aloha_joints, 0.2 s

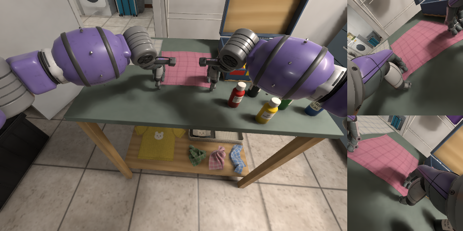R joints 106 32 -78 87 46 -69 55, 653 -99 15, 0 0 -100, 100 6 0, 32, tips 15 23 124, 21 70 125, 4 71 125, -12 71 122. L joints 110 34 -83 89 47 -67 59, 645 101 15, 0 0 -100, -100 5 0, 32, tips 15 -23 124, 21 -69 125, 4 -71 125, -13 -71 121. Torso joints 320. Base. Head 5 52. Camera 189 7 393, 61 5 -79, 9 -100 0
[1.914, 0.587, -1.456, 1.558, 0.828, -1.169, 1.032, 0.33, 0.015, -0.023, 0.124, 0.021, -0.069, 0.125, 0.004, -0.071, 0.125, -0.013, -0.071, 0.121, 1.857, 0.556, -1.363, 1.513, 0.795, -1.198, 0.960, 0.33, 0.015, 0.023, 0.124, 0.021, 0.070, 0.125, 0.004, 0.071, 0.125, -0.012, 0.071, 0.122, 0.320, 0.000, 0.000, 0.000, 0.088, 0.907]

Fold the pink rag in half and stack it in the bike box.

[1.931, 0.597, -1.482, 1.574, 0.836, -1.162, 1.051, 0.33, 0.015, -0.024, 0.124, 0.021, -0.069, 0.125, 0.005, -0.069, 0.125, -0.013, -0.070, 0.121, 1.854, 0.565, -1.363, 1.533, 0.794, -1.205, 0.970, 0.32, 0.015, 0.023, 0.124, 0.021, 0.070, 0.126, 0.004, 0.068, 0.125, -0.012, 0.071, 0.122, 0.320, 0.000, 0.000, 0.000, 0.089, 0.907]
